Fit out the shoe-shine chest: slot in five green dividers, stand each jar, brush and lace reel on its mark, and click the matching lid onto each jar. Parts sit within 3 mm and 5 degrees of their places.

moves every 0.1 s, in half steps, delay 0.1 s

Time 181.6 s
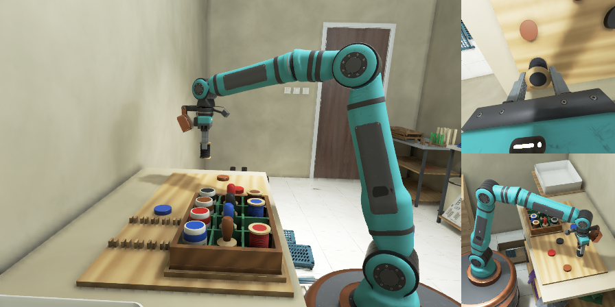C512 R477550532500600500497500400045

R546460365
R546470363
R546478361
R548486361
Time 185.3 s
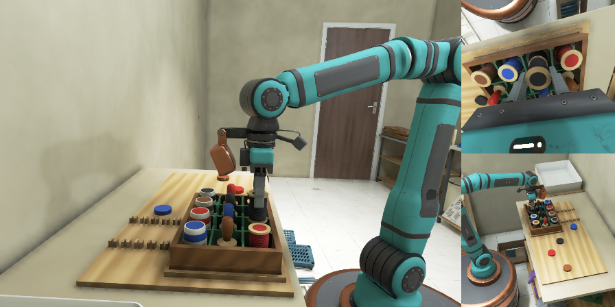C512 R519557404500600500497500400045

R502550502
R502552500
R502544500
R502530500
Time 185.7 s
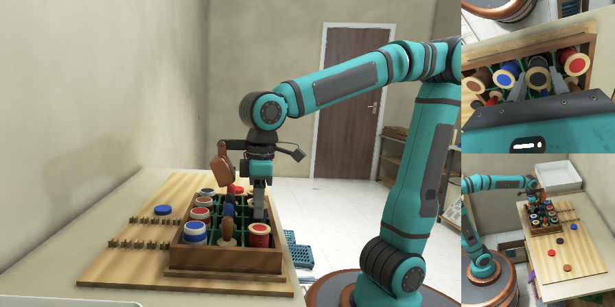C512 R519565404501600500497500400045

R502518502
hold
R500502500
hold
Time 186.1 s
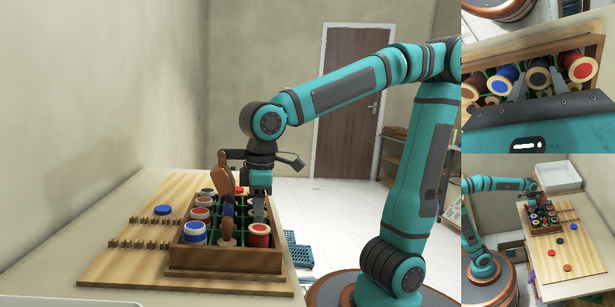C512 R519569404500600500497500400045

hold
R502500500500500500511
hold
hold
hold
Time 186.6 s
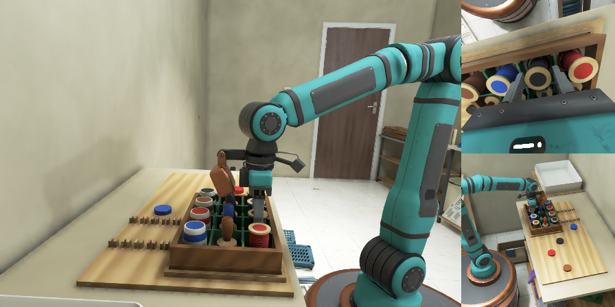C512 R519569404500600500497500400056

R502484500
R500458502
R496428512
R489402530
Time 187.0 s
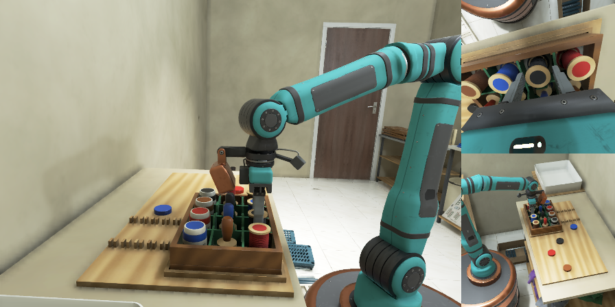C512 R519565404500600500497500400056

R478404559
R465426591
R453456615500500500510
R448480630
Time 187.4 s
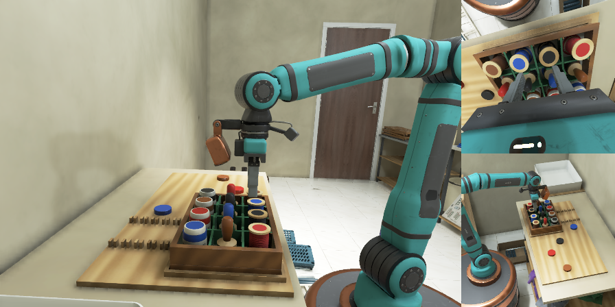C512 R515552414500600500497500400056

R446492634
R444498636
R444502636
R444504638
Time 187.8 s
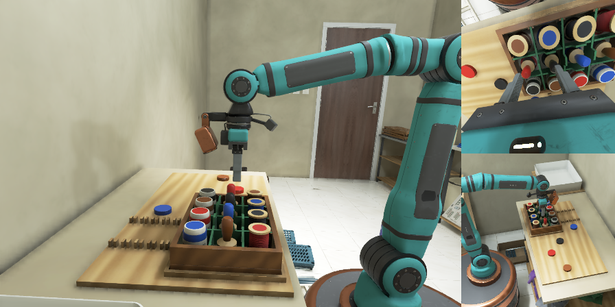C512 R506551435501600499497499400066

R446510638
R446520636
R446534632
R448550626
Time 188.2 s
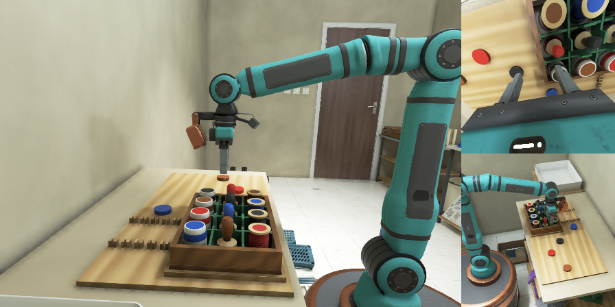C512 R497553456500600499497499400066

R455572611
R463596593
R474604565
R485594538
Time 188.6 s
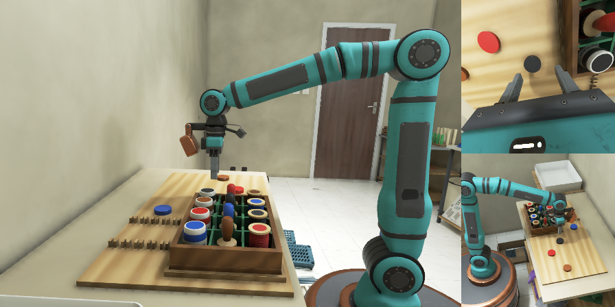C512 R489567475501600499497499400066

R495566518
R500534506
hold
hold
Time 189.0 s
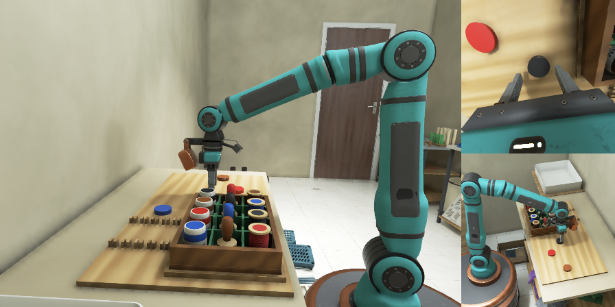C512 R488575477500600500497500400066

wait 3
R502498498
hold
hold
R500512496
R498526496
R498540496
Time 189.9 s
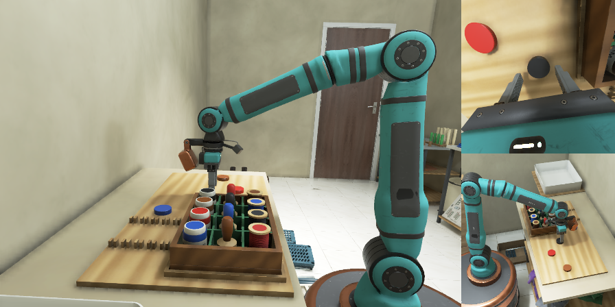C512 R488576477500600500497500400066

R500544498
R502536500
R502526500
hold
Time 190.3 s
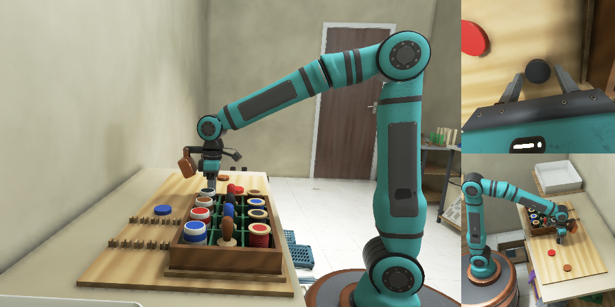C512 R488583477500600500497500400066

hold
hold
R502498498500500502474
hold
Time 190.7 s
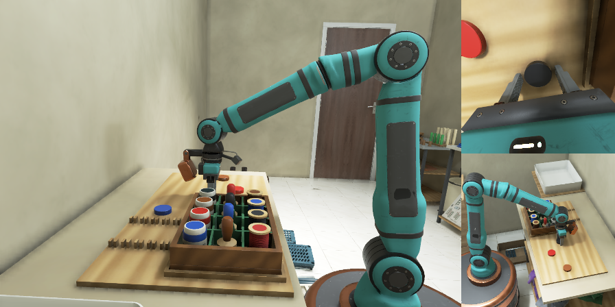C512 R488584477500600500497500400066

hold
hold
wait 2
R502472500
R502444498
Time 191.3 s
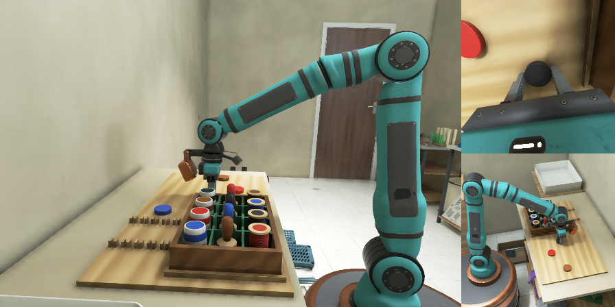C512 R488584477500600500497500400051

R502408490
R501388478
R501382456
R500388432
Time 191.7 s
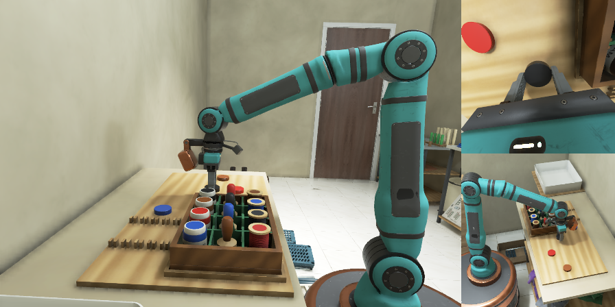C512 R488573476500600500497500400051

R499416404
R499446382
R498474368
R498494366
